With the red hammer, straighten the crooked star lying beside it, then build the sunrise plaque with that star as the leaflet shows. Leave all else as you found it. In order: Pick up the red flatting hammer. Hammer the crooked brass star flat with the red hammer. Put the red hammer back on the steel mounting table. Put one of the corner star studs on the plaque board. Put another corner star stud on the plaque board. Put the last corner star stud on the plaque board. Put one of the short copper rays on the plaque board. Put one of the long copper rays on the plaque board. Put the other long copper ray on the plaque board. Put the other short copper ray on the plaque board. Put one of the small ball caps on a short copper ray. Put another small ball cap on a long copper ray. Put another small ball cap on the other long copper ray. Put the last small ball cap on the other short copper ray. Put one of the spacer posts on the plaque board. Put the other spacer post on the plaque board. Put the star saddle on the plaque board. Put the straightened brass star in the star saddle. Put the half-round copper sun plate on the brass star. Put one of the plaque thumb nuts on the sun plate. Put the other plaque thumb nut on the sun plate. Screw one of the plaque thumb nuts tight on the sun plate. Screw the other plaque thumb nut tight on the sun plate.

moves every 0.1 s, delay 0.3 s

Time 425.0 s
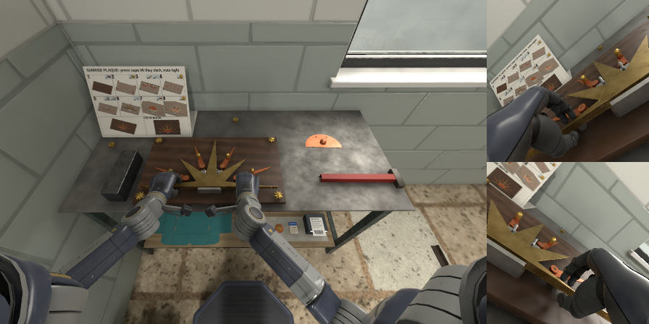C553 R494659339499592540499460592019t515530624i524564626m506563625r490541563l478540557e550634239 L434658339498592540501540408019t515471624i524436625m506436625r490460563l478461558e390611231 E500553

Rr500499501
R501498499r500499501 L500498499
R502488499 L500488499
R507480499t500495500i500504500m500505500 L501477499
R526482500498496500500t500490500i500510500m500510500 L501475499
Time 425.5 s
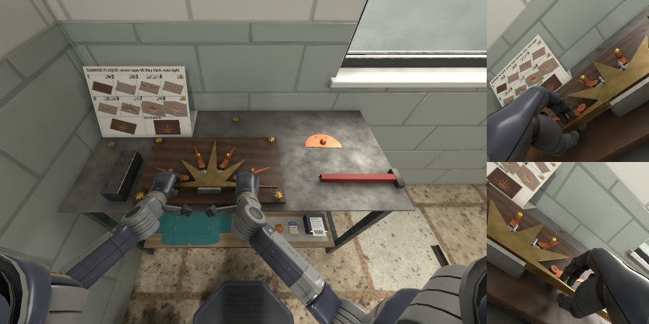C553 R494658339499592540499460592019t515530624i524564626m506563625r490540566l479540559e550634239 L434658339498592540501540408019t515470625i524436625m506436625r490460566l478461560e390610231 E500553

R547491500495492500500 L501478499
R560496501495489500500 L502486499
R563500501495489499500m500502500
R563501501495489499500
